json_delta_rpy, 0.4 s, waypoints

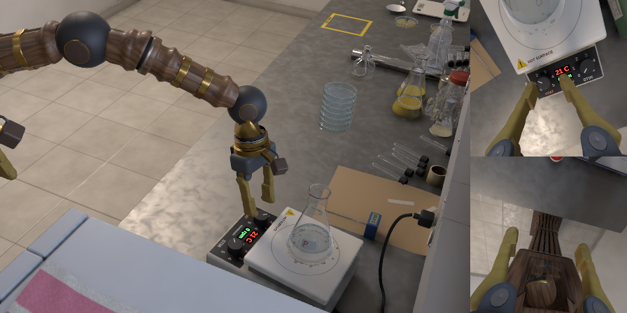R 360 55 1233, 0 -1 -100, 0 -100 1, 100. L 634 441 1024, 22 -7 -97, -27 -96 1, 39. Camera 893 -273 1716, -32 73 -61, 90 43 4

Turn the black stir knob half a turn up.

{"right": {"position": {"x": 0.6, "y": -1.1, "z": -0.2}, "rotation": {"roll": 0.1, "pitch": 0.0, "yaw": 0.0}}, "left": {"position": {"x": -11.9, "y": -81.7, "z": 7.4}, "rotation": {"roll": 3.8, "pitch": 12.8, "yaw": 37.5}, "grip": 0.50}}
